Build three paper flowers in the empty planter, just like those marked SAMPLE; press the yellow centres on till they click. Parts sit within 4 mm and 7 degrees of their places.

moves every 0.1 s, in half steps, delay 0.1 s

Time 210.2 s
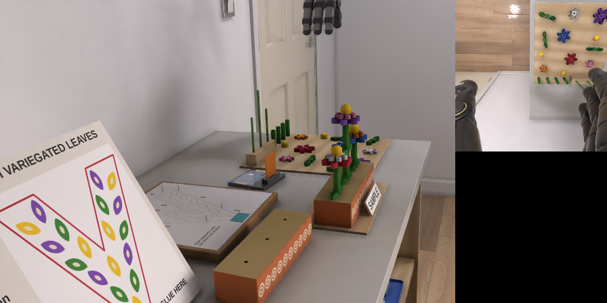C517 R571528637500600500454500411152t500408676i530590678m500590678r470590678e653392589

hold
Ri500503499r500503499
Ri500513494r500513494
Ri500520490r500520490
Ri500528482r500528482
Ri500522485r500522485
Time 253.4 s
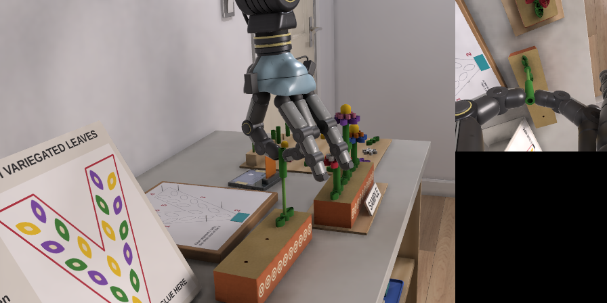C517 R520569466504600495568494427007t500482658i530603673m500513660r470600674e581434540

R502502499
hold
hold
R501522502
R501542502
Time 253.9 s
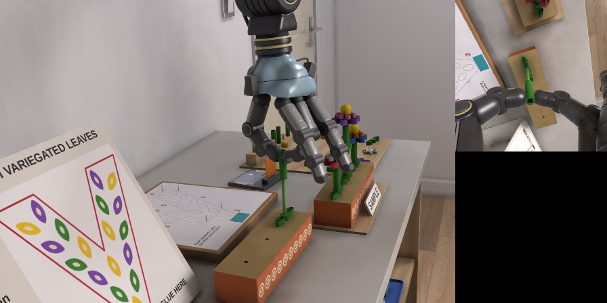C517 R521570466504600495568494427007t500482658i530603673m500513660r470600674e580435540

R501560502e477534496
R500560500e478534494
R501554502e482530492
R500540500e488522492
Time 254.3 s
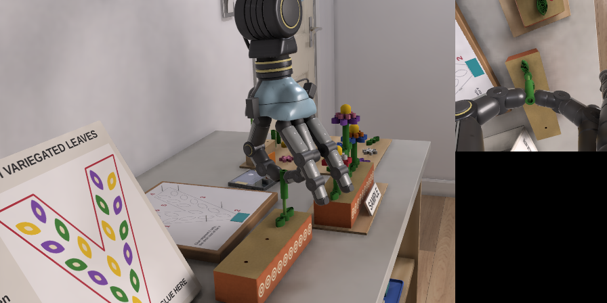C517 R521582466504600496568494427007t500482658i530603673m500513660r470600674e576442538

R500520500e494512496
R501506502e498502501
Re501498502
hold
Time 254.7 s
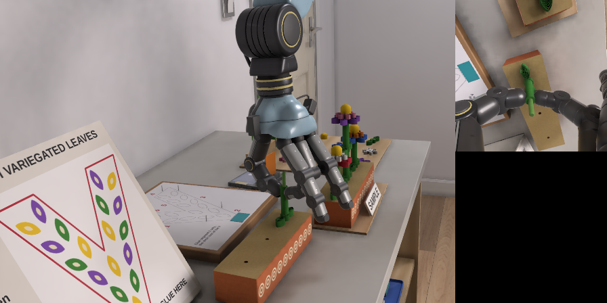C517 R521586466504600495568494427007t500482658i530603673m500513660r470600674e575443538

R500500500
Rt500502499m500495498
R500500500t500501499m500498499
Rt500499500m500501500
hold
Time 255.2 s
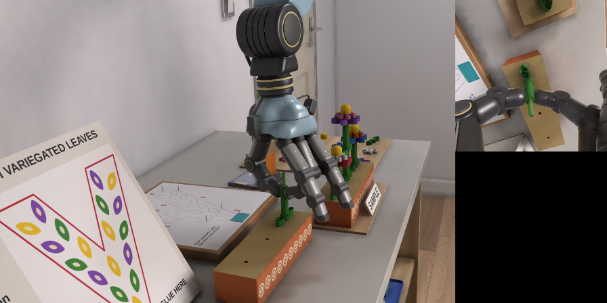C517 R521586466504600495568494427009t500481658i530603673m500513660r470600674e575443538

Rt500499500m500501500
Rt500499500m500501500
R500498500t500496500m500503500
R500482500t500493499i500507496m500509499r500508495
R500462500t500491500i500513491m500511499r500516490
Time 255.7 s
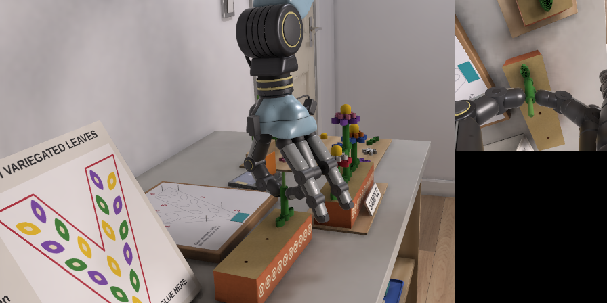C517 R521586466504600495568494427014t500479658i530604673m500516661r470600674e576443538

R500434500t500489500m500512500r500516490
R503414501t500488502i500507495m500511500r500515489
R503396503500498500500t500489504i500507495m500511502r500510492
R507390508t500493502i500506496r500507494
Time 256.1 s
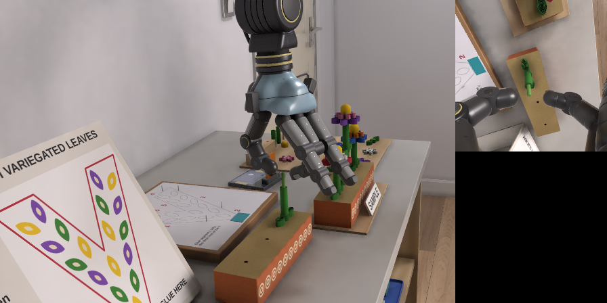C517 R521571466504600495568494427039t500467659i530613667m500529660r470618662e581433541

R514390520t500497500i500505496r500505496
R526398535i500506495
R541414555i500505496
R556436571i500505496
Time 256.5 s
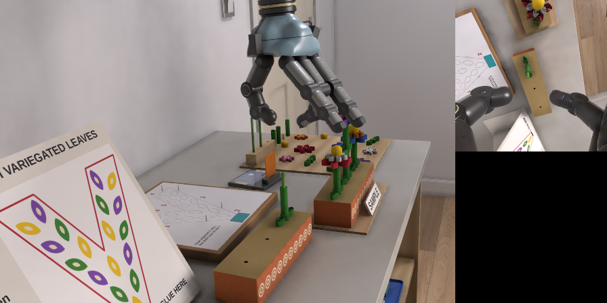C517 R525550471503600495569494428049t500463659i530620661m500535662r470625657e593419548

R565464584501498497500i500504497
R569488589
R571506593
R571516593
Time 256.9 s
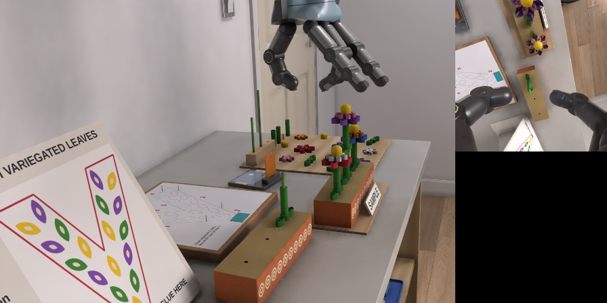C517 R538543488503600496570495428049t500463659i530624658m500535662r470625657e606408558

R571520593
R566522592
R563524596
R559524597499498498500
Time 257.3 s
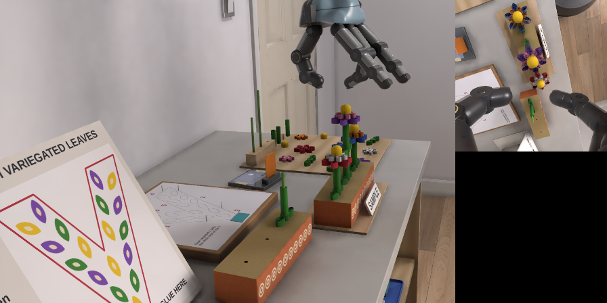C517 R552548507503600496570494428049t500463659i530625657m500535662r470625657e618401567

R554522599
R548522601502498499500
R542522606
R536524608
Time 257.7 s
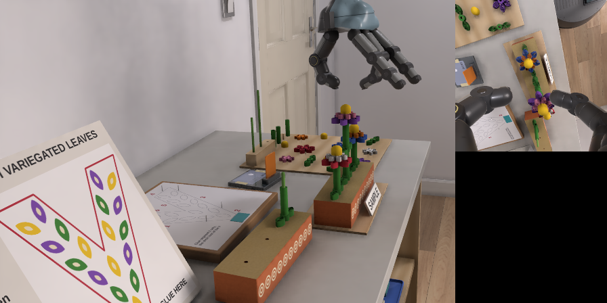C517 R563552528503600496571494429049t500463659i530625657m500535662r470625657e627398575

R528522611
R523522609
R518522611
R514524613500498500500
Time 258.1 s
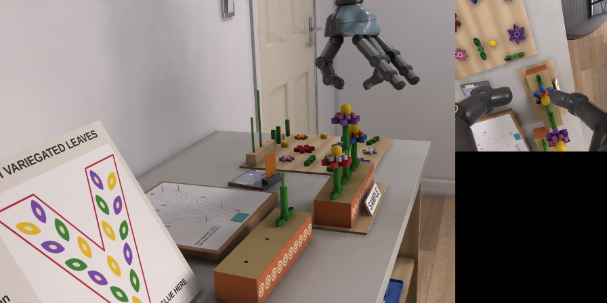C517 R569557550504600496571494430049t500463659i530625657m500535662r470625657e633398585

R512524613
R511526610
R510534608
R508546604502500499500
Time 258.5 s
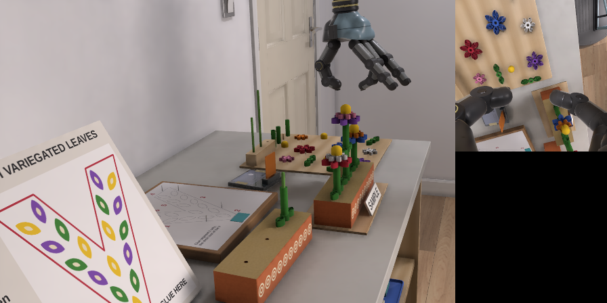C517 R571562573504600495572494430049t500463659i530625657m500535662r470625657e636402597

R507560596
R507574583
R505590567503500501500
R503600552
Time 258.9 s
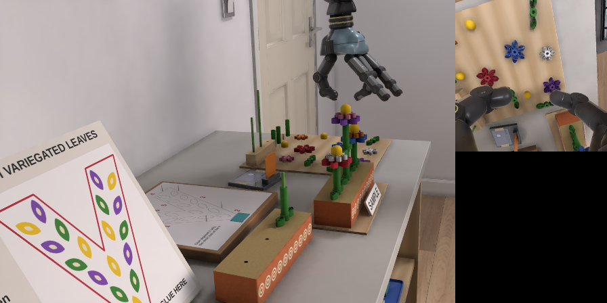C517 R573576593504600495572493431049t500463659i530625657m500535662r470625657e631412610

R502604532503498501500
R501600519
R500580506
R501554502
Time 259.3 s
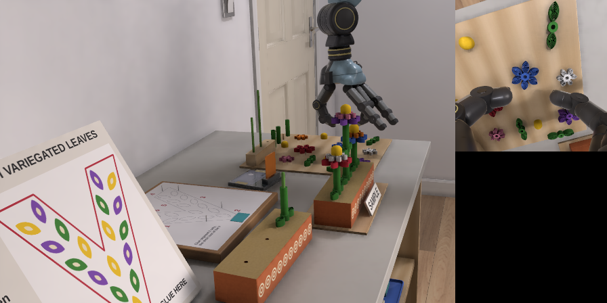C517 R574597599504600495572494431049t500463659i530625657m500535662r470625657e618425615

R499526498
hold
hold
hold
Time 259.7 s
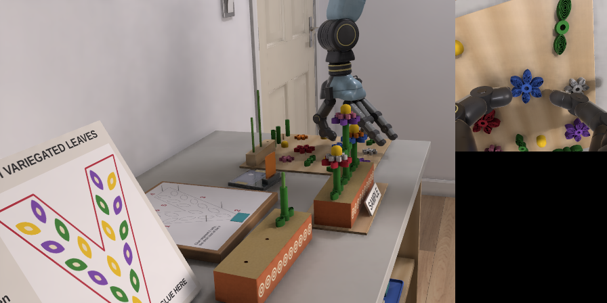C517 R573602599504600496572494431049t500463659i530625657m500535662r470625657e615427614

R497518503t500502498m500498498
R493534505500502500500t500505498m500495498
R495528504
Rm500496500
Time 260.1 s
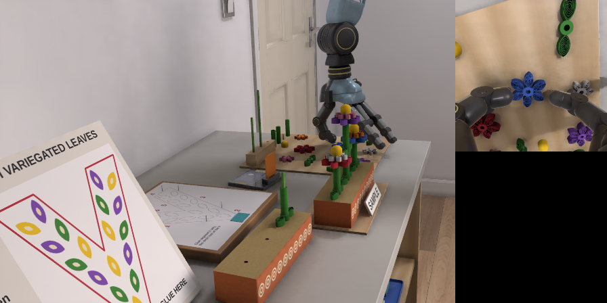C517 R573606600504600496572494431044t500465658i530625657m500533660r470625657e612430615

R502498499m500495500
Rt500504500m500495500
Rt500506501m500495500
Rt500500501m500499500
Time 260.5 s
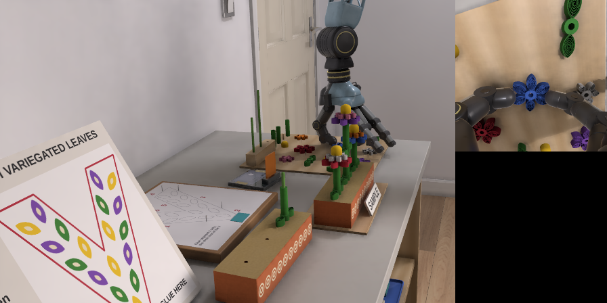C517 R573607600504600496572495431037t500468658i530625657m500528660r470625657e612430615

Rt500501499i500498502m500496498r500499501
Rt500502498i500493506m500493497r500495505
R500498500t500502499m500496498r500493506
R500482500t500502499i500492506r500493506
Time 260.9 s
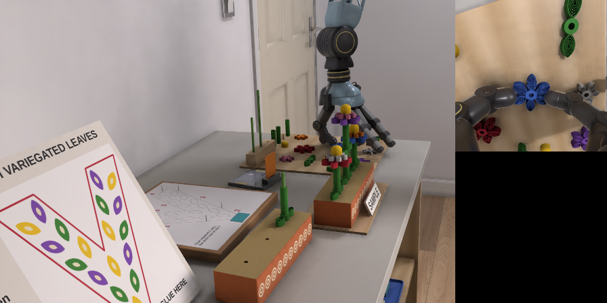C517 R573606600504600496572495431037t500468658i530621660m500528660r470622659e612430615

R500458500500498500500i500492506r500494505
R500428500500496500500i500492506
R500404500i500493505r500498501
R497388499499496498500i500495503r500499501
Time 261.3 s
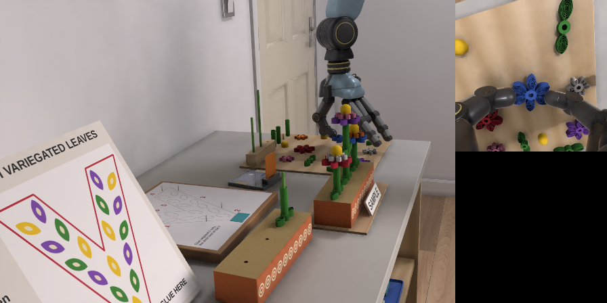C517 R573596600504600497573495432037t500468658i530612667m500528660r470615665e622421614

R495384493499494498500t500503498i500496502m500496498r500499501
R485386482499494498500i500495503m500495498r500500499
R476390471498494501500i500494503r500499500
R461400455t500503499i500494503r500498501
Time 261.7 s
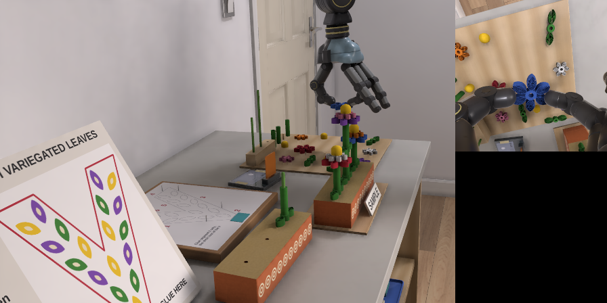C517 R571572598504600497575495434037t500468658i530606671m500528660r470612667e637408609

R450414442499496498500r500493505
R437436426499494498500i500498501r500492505
R429454416499494498500
R425472411497494499500i500499501r500498501
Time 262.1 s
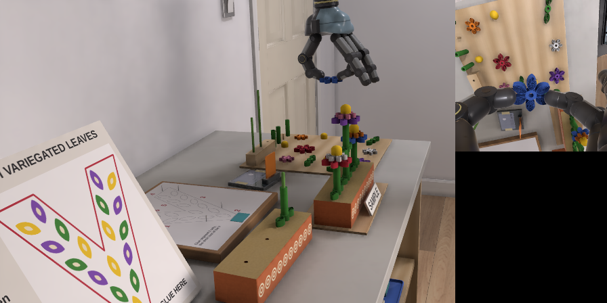C517 R560556585504600497577495437037t500468658i530601673m500528660r470605671e635404601

R424484410t500502499i500501500m500497499r500499500
R423492408500496500500i500504498r500502499
R425492407500494500500i500506496r500503498
R429494405i500507496r500505497
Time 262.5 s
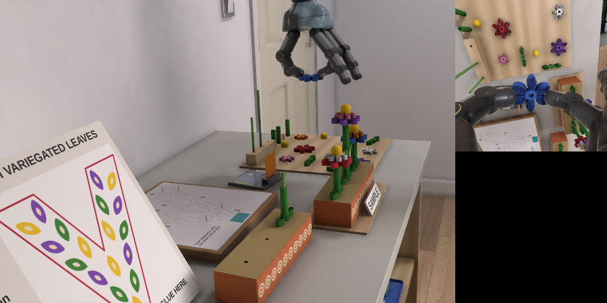C517 R544553566505600497579494440037t500468658i530603672m500528660r470605672e622409595

R432494404499496503500r500504497
R439494399501494502500
R444494395501494502500
R450494393500494500500i500501499r500502499
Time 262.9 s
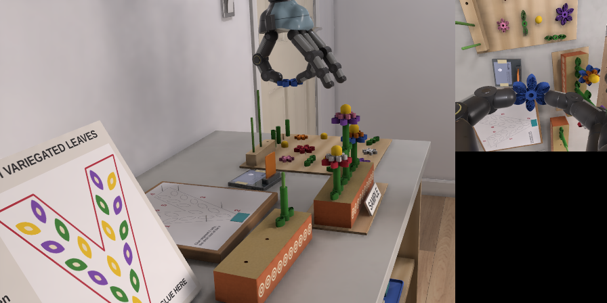C517 R531551546505600497582494443037t500468658i530609669m500528660r470609669e609414587

R453494392498496501500
R463492388499496503500
R469494388501494502500
R475492385501494502500
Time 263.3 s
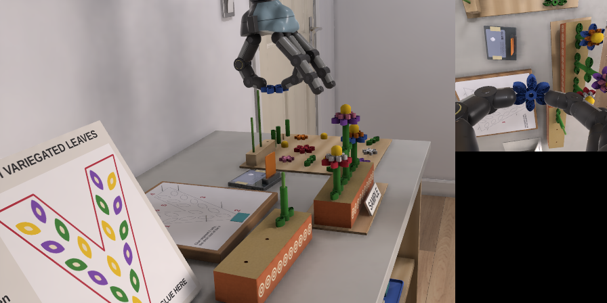C517 R521550523505600497583494445037t500468658i530610668m500528660r470611668e599419576

R478494384498494501500
R482494382
R484496382498496501500
R485502384501494502500
